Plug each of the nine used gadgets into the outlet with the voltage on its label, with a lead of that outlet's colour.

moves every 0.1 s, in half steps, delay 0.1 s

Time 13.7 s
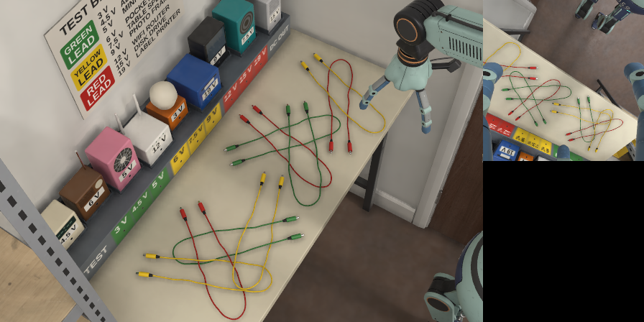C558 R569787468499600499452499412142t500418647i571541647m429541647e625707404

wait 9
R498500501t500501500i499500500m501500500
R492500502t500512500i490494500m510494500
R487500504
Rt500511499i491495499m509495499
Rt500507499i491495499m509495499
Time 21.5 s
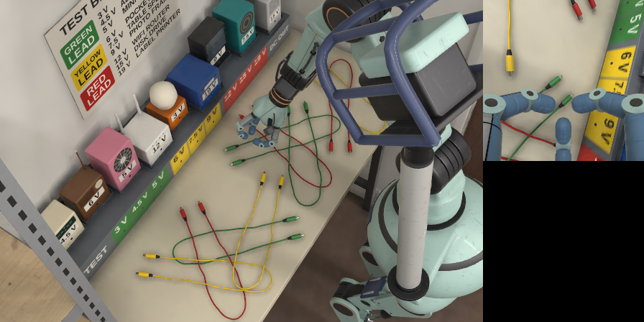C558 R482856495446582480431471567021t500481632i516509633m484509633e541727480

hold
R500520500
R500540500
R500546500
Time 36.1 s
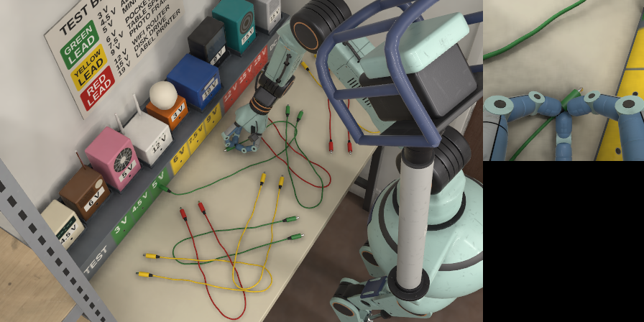C558 R469882507449582474424471559007t500489633i511507632m492505633e526752496

R501486497t500503498m505496496
R505476497t500504497m506496495
R509470496i499500500m505496495
R508466494
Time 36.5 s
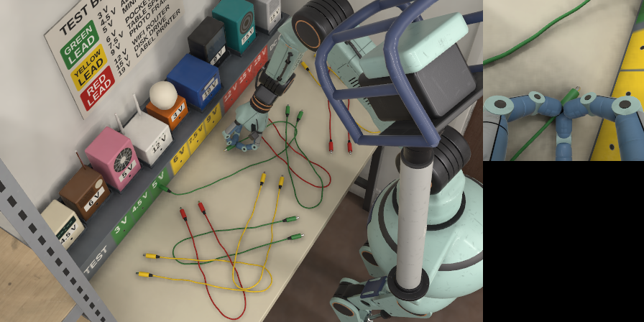C558 R470878506449582474425471559004t500489633i508504630m492506633e528748494

R508466494
R505476497m505495495
R502492499
hold
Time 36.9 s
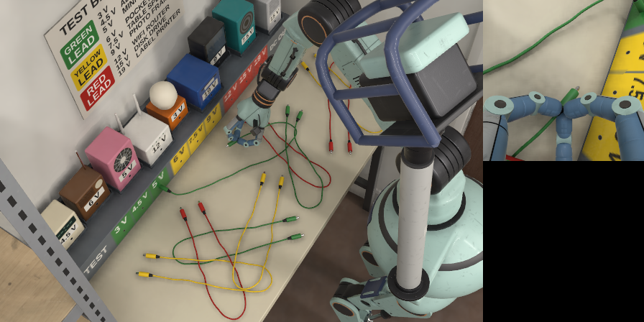C558 R472873505449582474425471559004t500489632i508505630m491506633e530744492

hold
R488478484498510501500
R473456466496520502500i500501501m505494494
R460446453495526503500
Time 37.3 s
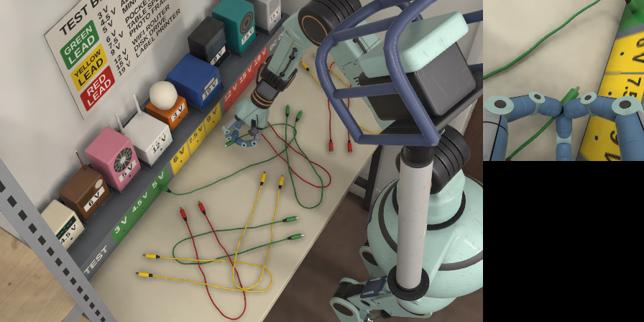C558 R469868502446581477429471564004t500489632i508505630m491506633e530740488

R454446445495532503500
R453454443495534504500i497498499m506496496
R449460440494536505500
R449472440494534505500
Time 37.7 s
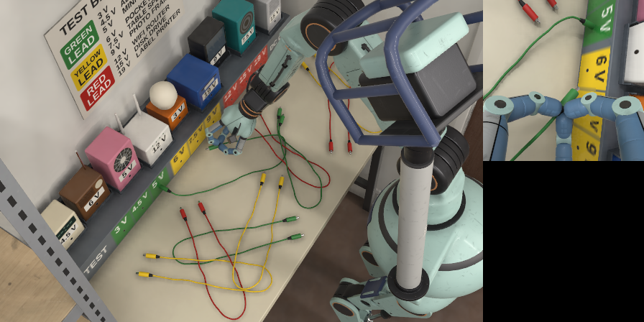C558 R459859492440579487446472579005t500489632i508505631m491506633e530733478

R448478438496534506500
R448482438496536506500
R448482438495536507500
R449484440496534506500
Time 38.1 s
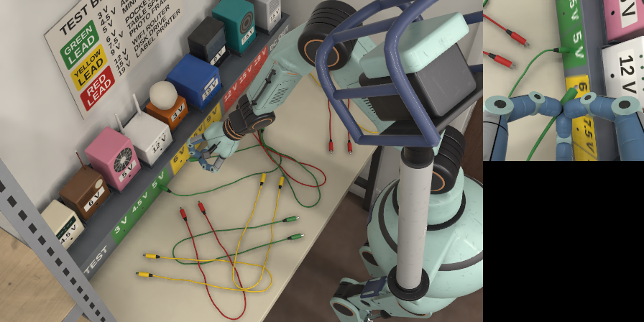C558 R446853477435576502473474593004t500489632i508505631m492506633e527730463

R448486438496534506500
R446486437497536508500
R446486442497536508500i497498498
R437492448499536507500t500505497i496498498
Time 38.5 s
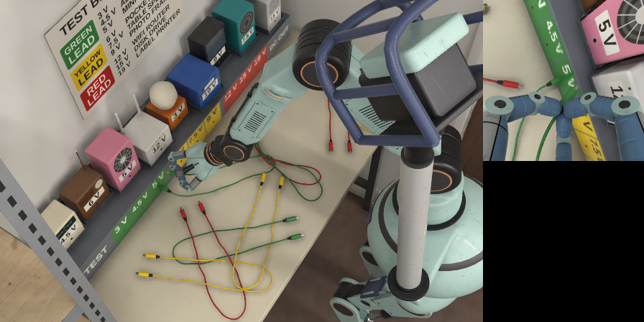C558 R436851465434574515495476597004t500489632i508504631m492506633e523730454

R427504458499536507500
R427518482498530505500m506495495
R434526505498526505500
R450528520500516504500t500505497
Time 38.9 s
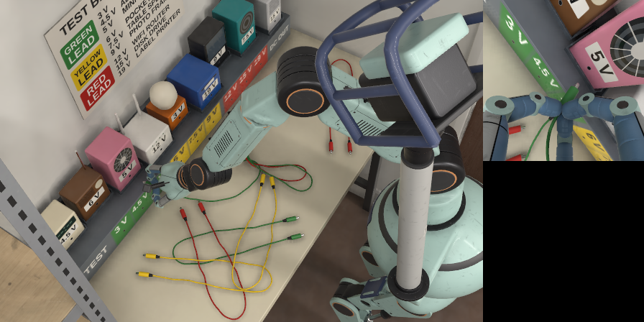C558 R421853459437571530519477595002t500489632i506503630m492506633e514737445

R464522522i496498498m507494494
R479512517i497498498
Ri498499499m505495495
hold
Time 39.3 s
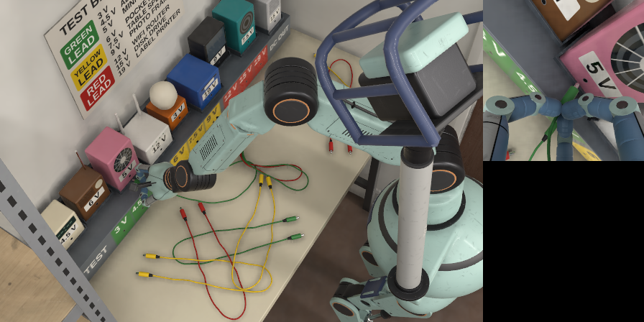C558 R414857463437570533524477594002t500490632i506503630m492506633e508745445

Rt500504498
hold
R498500501499504498500
R492498506498516496500
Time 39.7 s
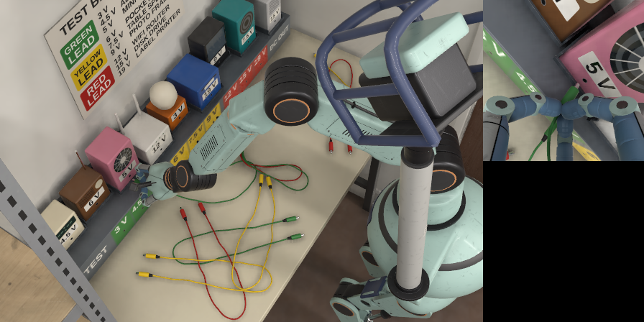C558 R414856463438571533525477594002t500490633i506503630m492506633e508745445

R485498510495524494500
R486502509496516495500
R489506510499506498500
R491502509
